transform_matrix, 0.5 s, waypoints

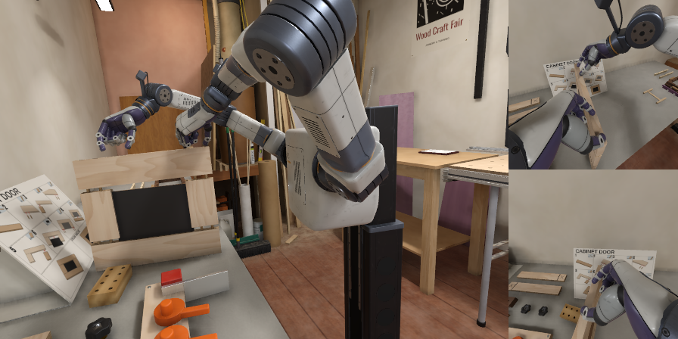R 623 -41 352, 1 61 -79, 100 -1 0, 31, tips 15 15 124, 15 79 125, 6 43 74, -10 40 66, -22 39 59. L 408 -28 341, -1 -62 -78, -100 0 0, 25, tips 17 -19 124, 15 -75 125, 7 -43 75, -10 -40 66, -21 -40 59. Base. Camera 359 720 386, -15 -97 -18, -98 16 -8
right matrix: 0.005 1.000 0.009 0.623 0.789 -0.010 0.614 -0.041 0.614 0.004 -0.789 0.352; gripper: 0.031; thumb: 0.015 0.015 0.124; index: 0.015 0.079 0.125; middle: 0.006 0.043 0.074; ring: -0.010 0.040 0.066; little: -0.022 0.039 0.059
left matrix: 0.001 -1.000 -0.005 0.408 -0.784 0.002 -0.620 -0.028 0.620 0.005 -0.784 0.341; gripper: 0.025; thumb: 0.017 -0.019 0.124; index: 0.015 -0.075 0.125; middle: 0.007 -0.043 0.075; ring: -0.010 -0.040 0.066; little: -0.021 -0.040 0.059
base: 0.000 0.000 0.000

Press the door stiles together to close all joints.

right matrix: 0.006 1.000 0.003 0.556 0.790 -0.006 0.613 -0.045 0.613 -0.001 -0.790 0.356; thumb: 0.015 0.014 0.124; middle: 0.006 0.043 0.073; ring: -0.010 0.040 0.065; little: -0.021 0.040 0.060
left matrix: 0.002 -1.000 -0.006 0.410 -0.788 0.002 -0.616 -0.028 0.616 0.006 -0.788 0.336; gripper: 0.028; thumb: 0.011 -0.017 0.124; index: 0.015 -0.077 0.125; ring: -0.010 -0.040 0.065
